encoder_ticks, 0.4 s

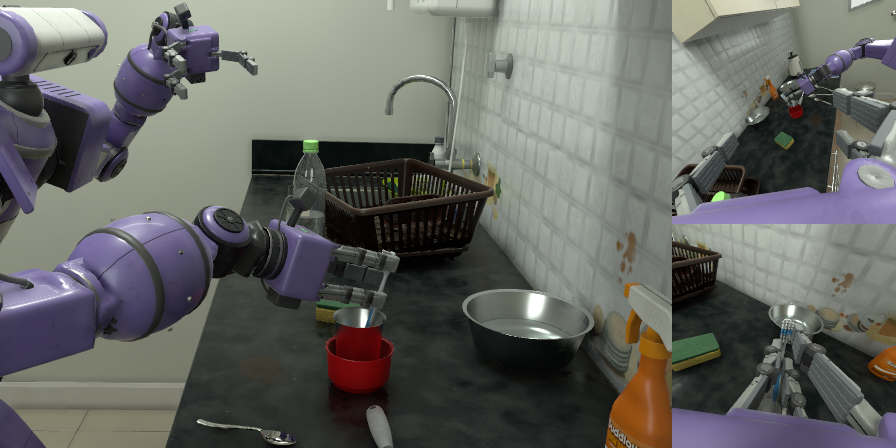R joints 58 85 -26 131 -152 38 60, 653 -150 151, 84 43 -33, 46 -89 1, 8. L joints 15 72 73 123 -45 75 -25, 395 279 385, 48 -83 -27, -88 -46 -12, 128. Torso joints 330. Camera 548 -1109 505, 5 96 -28, 100 -4 3
2708,3021,1748,3542,320,2481,2735,8,2218,2871,2882,3450,1541,2900,1762,128,330

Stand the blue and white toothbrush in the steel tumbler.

2709,3020,1748,3540,321,2481,2734,34,2218,2871,2882,3450,1541,2900,1762,128,330
